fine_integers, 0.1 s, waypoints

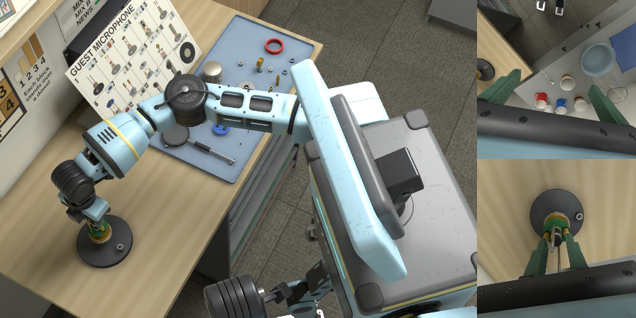R 593 -280 154, 0 -1 -100, -72 70 -1, 29. L 337 144 454, 0 0 -100, 0 100 0, 110. Base. Camera 388 359 1464, -12 -48 -87, -97 24 1
59252,-27995,15444,-12194,28941,-112,2947,33664,14362,45414,-1,31412,-24,11000,0,0,0

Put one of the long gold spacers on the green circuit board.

59173,-28015,20181,-12215,28951,65,2947,33625,14294,45508,0,31414,-24,11000,-15,14,5
